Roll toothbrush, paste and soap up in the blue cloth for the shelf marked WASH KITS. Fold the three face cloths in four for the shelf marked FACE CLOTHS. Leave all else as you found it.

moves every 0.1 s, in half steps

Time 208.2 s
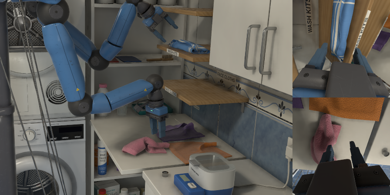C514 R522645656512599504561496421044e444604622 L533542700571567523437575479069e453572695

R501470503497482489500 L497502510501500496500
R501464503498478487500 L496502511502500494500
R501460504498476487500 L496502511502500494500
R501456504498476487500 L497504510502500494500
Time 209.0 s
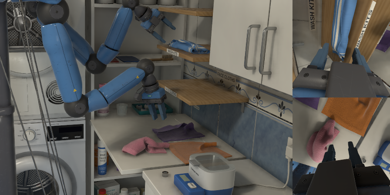C514 R523626658530595509583478448036e440604621 L531543704576561525443580480060e449577698

R502450507498476485500 L498502508502500494500
R502450507497478482500 L498502508504500495497
R502448507495480482497 L498504508504500495500
R504446508495482482500 L498504508501500496497
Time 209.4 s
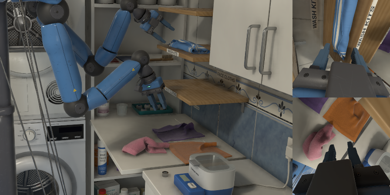C514 R523615660541590512586466463033e440605622 L531544706578557526446582482054e447579699

R508444509495482482500 L497502510501500496500
R511442512494482479500 L498502508502500494497
R513438512494482479497 L500504508502500494500
R513436512494482479500 L500504508502500494497
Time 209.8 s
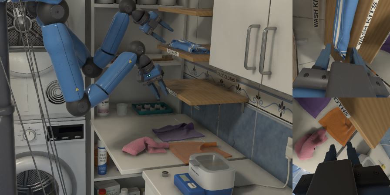C514 R526601662552584515584451477030e442604623 L531544707580554527449584483048e445582700

R513438512494482479500 L498504506502500494500
R513438512494482479500 L498502506501500496497
R512436514494482479497 L498502506501500496500
R514436515494482479500 L501504504502498494497
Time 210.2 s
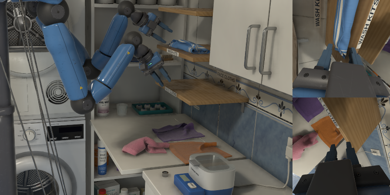C514 R529587665563576519578438491027e445603626 L530545709582551527452586484042e443584701

R514434515496482480500 L501504504502498494500
R512436514495484482500 L501502504502500494497
R512434514493486483500 L503502505
R510432514492488485500 L503504505501500496497
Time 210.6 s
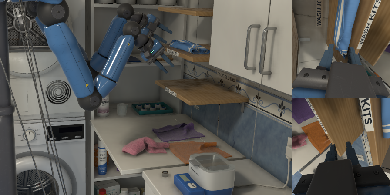C514 R531575668569568523570429502027e452600631 L531546710583547528455588484039e441586701

R510428514492490485500 L504504508504500495500
R512428514492490485500 L504502508504500495497
R514430515493490487500 L505502506502500494500
R516438516493490487500 L507504504502500494497
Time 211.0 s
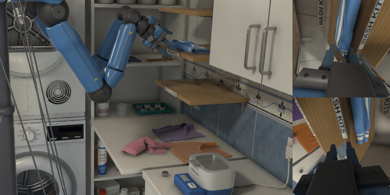C514 R534557672575561525560421513027e461594638 L532547711585543529459590486030e439587702

R518448516493492487500 L509504505502500494500
R524460518494494492500 L508502507502500494500
R531470520495496496500 L506502506502500494497
R541480523497498501500 L506504506501500496500
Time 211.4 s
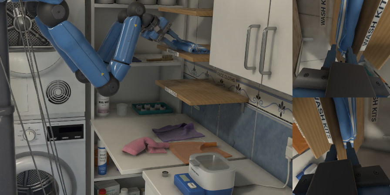C514 R541549676577559525556419519027e468588643 L534547712587539530463592487027e437589703

R547486525499500504500 L507504504501500496500
R540492521499500504500 L508502502
R527498513499500504500 L506500502501500498500
R513498504
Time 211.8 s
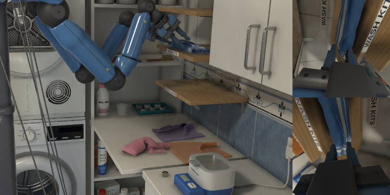C514 R548548680575562525558421520027e474583645 L535548713588538530464593488027e436589704

R502498501 L498500499
hold
hold
hold
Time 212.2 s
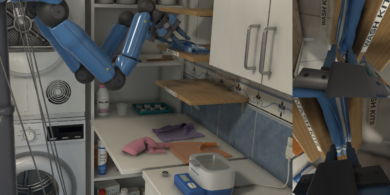C514 R548548680575562525558421519027e474583645 L535548713588537530465593488027e436590704

R504500501 L502500501
R506498502 L504498501
R508496502 L506496502
R510498503 L507498504
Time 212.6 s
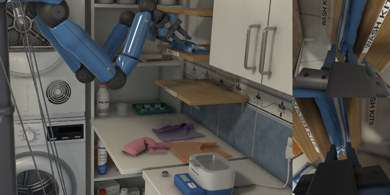C514 R550547680575562525558421519027e474582646 L536547713588537530465593488027e437589704

R510498503 L509498505
R510498503 L510498503
R510498503 L510498503500502500500
R511500504 L509498505
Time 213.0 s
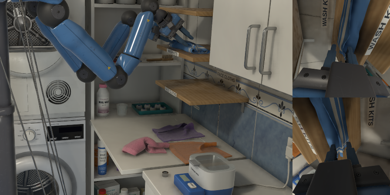C514 R552547681575562525559421519027e476581646 L538547714588537529465593488027e438588704

R511498504 L507498504
R509498505501498498500 L508500502
R509500505 L510500503
R510502503 L510500503
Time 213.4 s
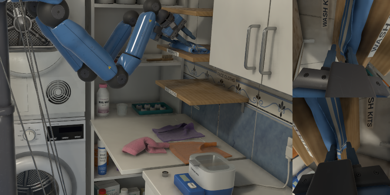C514 R554547682575561526558421520027e476580646 L540547715588537529465593488027e439588705

R510502503 L510500503
R509504505 L509502505
R509504505 L509502505
R509506505 L508502502
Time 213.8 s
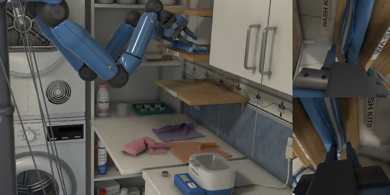C514 R556548682575561526558421520027e477580646 L542547716588537529465593488027e440587705

R510506503 L508502502
R508506502 L508502502
R506504502
L502500501
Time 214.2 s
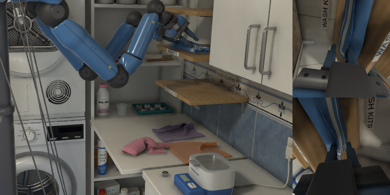C514 R558549683575561526558421520027e477580646 L543548716588537529465593488027e440587706

hold
hold
R500504500500500500495 L500502500500500500494
R502506501 L500504500
R502508501500500500494 L502506501
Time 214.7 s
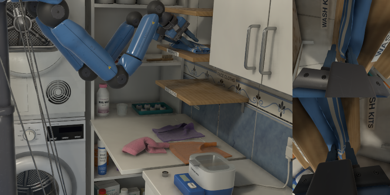C514 R558550683575561526558421520021e477580645 L543548716588537529465593488021e440587706

R500508500500500500494 L502506501
R500506500500500500494 L500506500500500500494
R498504499500500500494 L498504499
R498504499500500500495 L498504499500500500494
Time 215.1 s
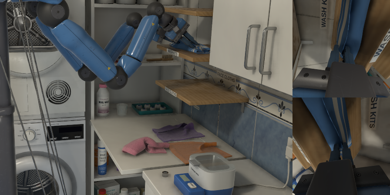C514 R558551683575561526558421520010e476581645 L543549716588537529465593488009e439587706

R498502499500500500497 L498506499
R496502499 L498506499500500500497
R496504499500500500497 L498504499
R496504499 L498504499500500500497
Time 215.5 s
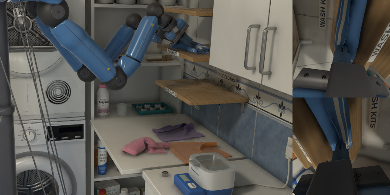C514 R557551683575561526558421520002e475582645 L543550716588537529465593488002e438588706

R496504499 L498504499
L498502499
R499504502 L500500500500500500504
R501504503499500502504
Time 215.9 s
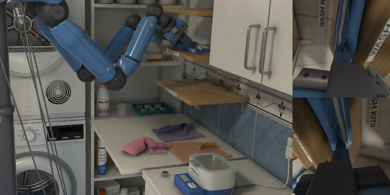C514 R557551682575561526557420519002e475582644 L543551716588537529465593488002e438588706

hold
hold
hold
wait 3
R499502502 L500498500
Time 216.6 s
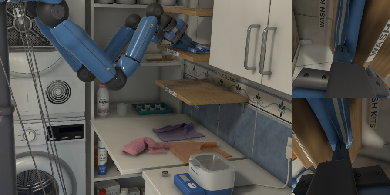C514 R557551682575561526558421519002e475582645 L543551716588537529465593488002e438588706

R497498501500500500500 L497496501
R496494499501500498500 L497494501
R496490499501500496500 L496492499
R496488499501500496500 L494492498
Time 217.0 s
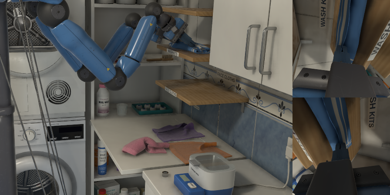C514 R556550682576560526557420519002e475582645 L542550716588537529465593488002e438588706

R494490498501500496500 L494494498
R492494498502500494500 L492496498
R490498497502500494500 L493498496
R491498495502500494500 L493500496
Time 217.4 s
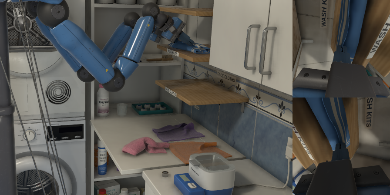C514 R555549682578557526554418518002e473584644 L541549715588537529465593488002e438588705

R491498495502500492500 L492502498
R490500497502500492500 L490502497
R489500496502500492500 L490500497
R487500494502500494500 L490500497
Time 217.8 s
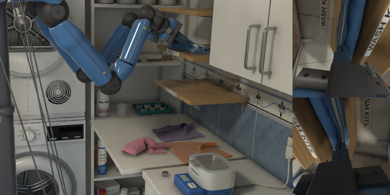C514 R553549681581552527549415517002e470587643 L539549715588537529465593488002e437589705

R487500494502500494500 L490502497
R487502494504500495500 L489502494
R489502494504500495500 L489500494
R490500497502500494500 L492500498
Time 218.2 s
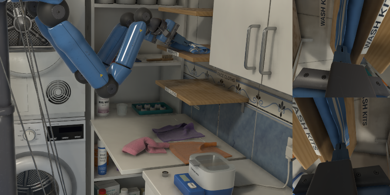C514 R550549680583548529545412515002e467589641 L537549714588537529465593488002e436590705

R492502498 L496500499
L498500499
hold
hold
L498500499
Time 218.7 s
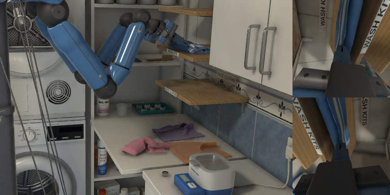C514 R549549680584547529544412515002e465590641 L536549714588537529465593488002e435590705

R496500499501500498500 L496500499
R494502498 L494502498499500502500
R492504500 L492502498
R492504500501500498500 L492502498499500504500
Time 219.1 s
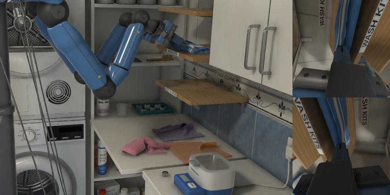C514 R548550679584546529544411515002e464591640 L535550714588538529464592488002e435590704

R492504498 L492504498
R494504498 L492506498499500504500
R494504498501500498500 L492506498499498504500
R495506496 L494506498499498504500
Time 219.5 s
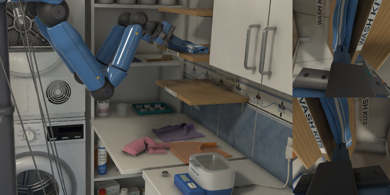C514 R547551679584545529543411515002e462593639 L534551713587541529462591487002e435590704

R495506496 L494506498499500504500
R494506498501502498500 L494508498
R496506499 L496508499499500502500
R496506499501500498500 L498506499499500502500
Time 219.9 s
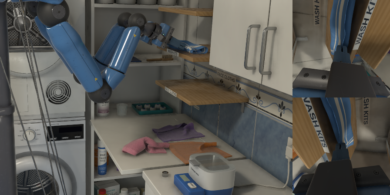C514 R546552679585544528542410514002e460594638 L533552713586543529460590486002e434591704

L498504499
L498502499499500502500
hold
hold
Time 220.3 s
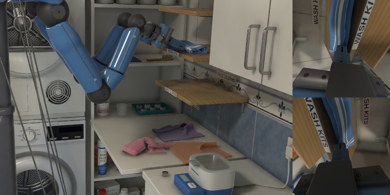C514 R545553679585544529541410514002e460594638 L532553713585544529459590486002e434591704

R500500500
hold
L500500500
R500502500499500502500 L502502501499500502500
R502504501499500504500 L502504501498500506500
R504506501498500506500 L504506501498500506500
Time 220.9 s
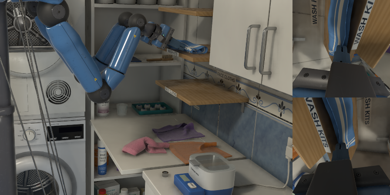C514 R546554679584546528543411514002e460594638 L533554713584546529457589485002e435590704

R504506501498500506500 L504506501498500506500
R504506501498500506500 L504506501498500506500
R504504501498500506500 L502504501498500506500
R502502501
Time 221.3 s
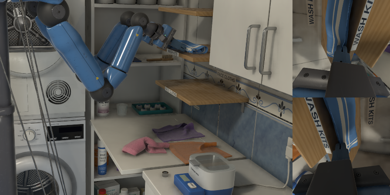C514 R547555679582549528547413516002e462593639 L534555713582549528453587484002e437589704

L500502500499500502500
hold
hold
R500500500500500500510 L500498500500500500510
R500498500 L500496500
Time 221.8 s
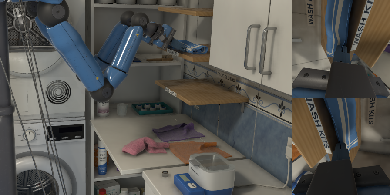C514 R547555679582550528547413516002e462593639 L534555713582550528453587484002e437589704

R502494501 L502494501
R501492503500500500506 L502494501500500500513
L501494503
R500496500
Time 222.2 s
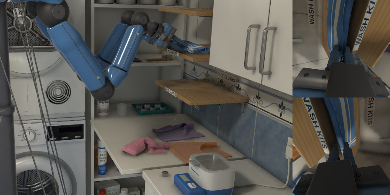C514 R547554679582550528547413516016e463592640 L534554713582550528453587484016e438588704

hold
hold
R500500500
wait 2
R496500499 L497498497
R492500498500500500503 L493498496500500500503
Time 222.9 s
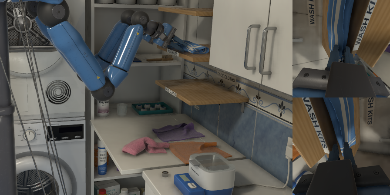C514 R547553679582550528547413516016e463592640 L534553713582550528453587484016e438588704

R487500496 L487500496
R483500493500500500504 L483500495
R480498491 L482500492
R480498491500500500503 L480500491500500500504
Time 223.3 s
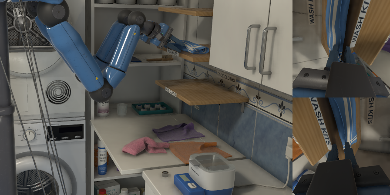C514 R543553678582550528547413516020e461593639 L531553712582550528453587484019e437589704

R480500490 L480500491
R481502488500500500503 L479500493500500500503
R481502486 L479502493
R483500486500500500503 L478502495500500500503
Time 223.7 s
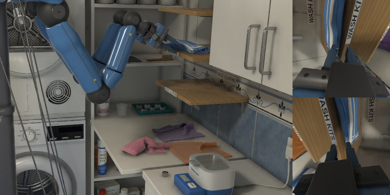C514 R538554675582549528547413516029e459595638 L525554710582550528453587484029e434591703

R486500485 L480502496
R488502484 L482500496
R492502487 L486502498
R494500492 L492502500
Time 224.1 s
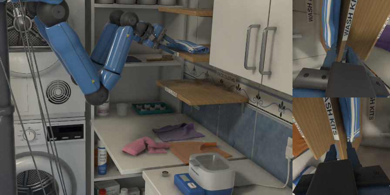C514 R536554672582549528547413516029e458596636 L522554710582550528453587484029e432592702

R497500497 L496500501
hold
hold
hold
R496512499499500504503 L496510501499500504500
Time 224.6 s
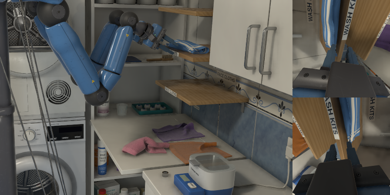C514 R536554672582549528547413516029e457596636 L521554710582550528453587484029e432592703

R493526496496500507505 L489524501498500508504
R490544493494500511500 L482542503496500513500
R485558489495500517508 L477558505493500517507
R483568486494500519500 L475568505492500518500
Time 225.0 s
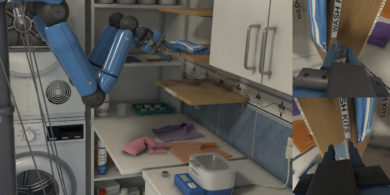C514 R534563670578557526554418518037e454598633 L518563711577558526445582481035e428595704

R483576486491500520500 L474572502493500521504
R483578488491500520500 L475574500493500523500
R485576489493500521504 L477574501491500522500
R487576488493500521500 L480574498491500522500
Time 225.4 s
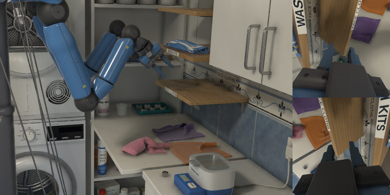C514 R530580668568570523566429523041e448601628 L513579711567571522433570477039e422598707

R487578488491500522500 L483574495493500523503
R487578489491500522500 L483574493493500523500
R488578490493500523500 L483576495491500522500
R489578488493500523500 L483576495491500522500
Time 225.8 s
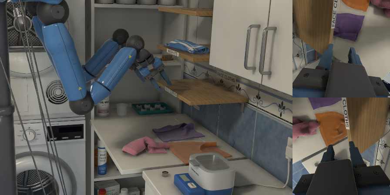C514 R527595665556580519576441526041e444603625 L509594710555581519423558474042e418600708

R489578488491500522503 L483574493493500523500
R488576490491500522500 L485574493493500521500
R490576493493500523500 L487574496491500520503
R492576493493500523500 L489574496491500522500
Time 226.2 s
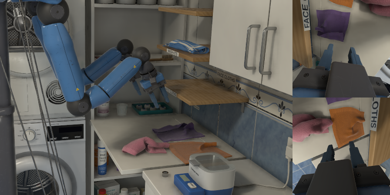C514 R525615663539591513586458529041e442604623 L505612709539591513414541471042e415601709

R494576494491500522500 L491574495491500522500
R497576497490500524500 L494574494491500522500
R499576497492500525500 L494572492493500523500
R499574497492500525500 L497572489492502525500
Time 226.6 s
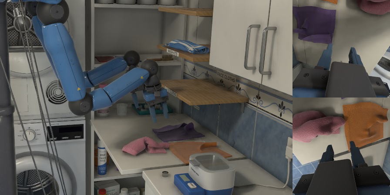C514 R524632662522597507592477531044e445603624 L504629707522597507408523469045e416601710

R499574497490500524500 L500570485490502524500
R501570498491500522500 L499566483491500522500
R502562501493500521500 L499558483493500521500
R502544501495500515500 L500544487495500515500
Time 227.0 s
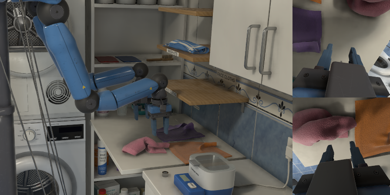C514 R524647662504600501595496532044e451601626 L503644704504600502405504468045e422598710

R500528500497500510500 L500528492495500509500
R500514500 L499514496
hold
hold
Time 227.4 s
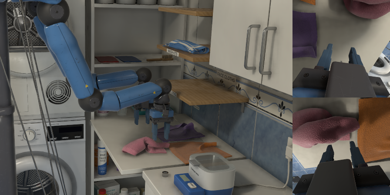C514 R524652662500600500595500532044e453600627 L504648703500600499405500468045e424597710

hold
R504504499
R511508499500502500497
R516514497
